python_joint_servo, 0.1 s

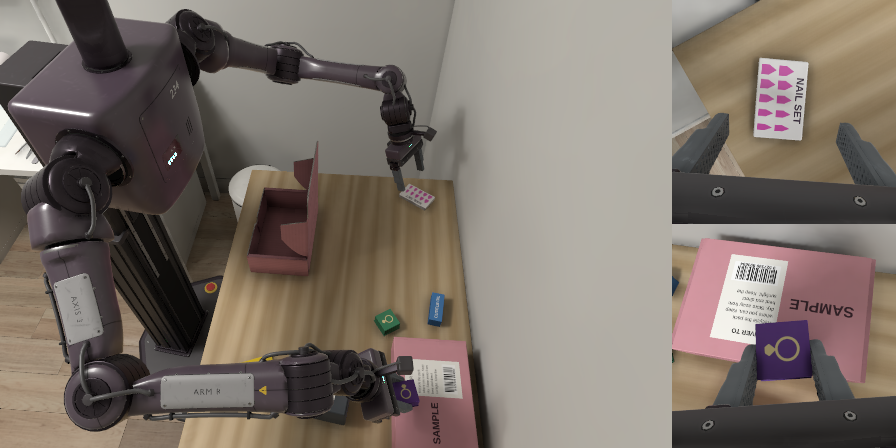R joints 38 51 -35 84 -56 -22 69, 635 -300 140, 54 22 -81, 38 -93 0, 41. L joints 38 45 -30 71 -71 -29 59, 597 337 76, 32 -16 -93, -44 -90 0, 92. Torso joints 770. Base. Camera 573 -609 1014, -12 61 -78, 98 20 0
right.servo_j([0.663, 0.895, -0.618, 1.461, -0.985, -0.392, 1.201])
right.gripper.move(0.041)
left.servo_j([0.657, 0.782, -0.527, 1.232, -1.231, -0.504, 1.030])
left.gripper.move(0.092)
torso.move(0.770)
base.move(0.000, 0.000, 0.000)

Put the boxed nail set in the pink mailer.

right.servo_j([0.663, 0.895, -0.617, 1.463, -0.984, -0.392, 1.201])
right.gripper.move(0.036)
left.servo_j([0.675, 0.735, -0.560, 1.137, -1.160, -0.504, 0.955])
